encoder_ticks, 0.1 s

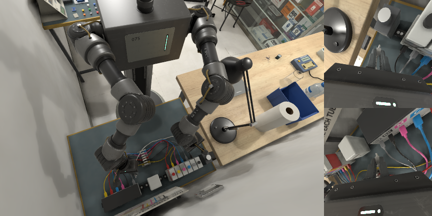R joints 95 -22 133 91 57 -23 36, 611 -218 76, 38 29 -88, -21 -90 -38, 11. L joints 94 -9 -139 71 -71 5 6, 583 159 78, 16 47 -87, 30 -86 -41, 11. Torso joints 839. Base. Camera 645 -186 1020, -33 22 -92, 32 94 11
3131,1801,3560,3088,2700,1783,2457,11,3116,1941,471,2860,1242,2103,2121,11,839,0,0,2048

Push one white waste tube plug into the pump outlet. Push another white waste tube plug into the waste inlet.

3107,1824,3570,2996,2785,1814,2362,0,3107,1944,467,2878,1237,2030,2020,0,837,0,0,2048
